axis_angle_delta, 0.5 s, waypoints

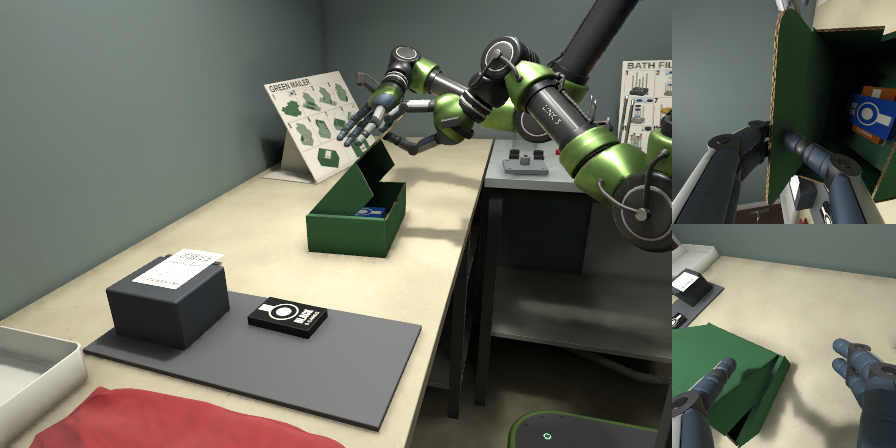R 632 -168 162, 53 49 -69, 55 -82 -16, 105, tips 0 -62 145, 12 61 147, -12 61 147. L 509 -13 212, 98 3 -21, -21 -1 -98, 0, tips 0 7 144, 12 -9 146, -12 -9 146. Base. Camera 294 880 393, 32 -87 -37, -94 -33 -4

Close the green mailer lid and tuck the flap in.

right position: 3.6 9.2 -0.7; rotation: -0.07 0.95 0.30 23.5; gripper: 10.5; thumb: 0.0 -0.1 0.0; index: 0.0 0.0 0.0; middle: 0.0 0.0 0.0
left position: 0.0 0.0 0.0; rotation: -0.51 -0.76 -0.40 0.2; thumb: 0.0 -1.4 -0.7; index: 0.0 1.2 -0.6; middle: 0.0 1.3 -0.6
base: 0.0 0.0 0.0
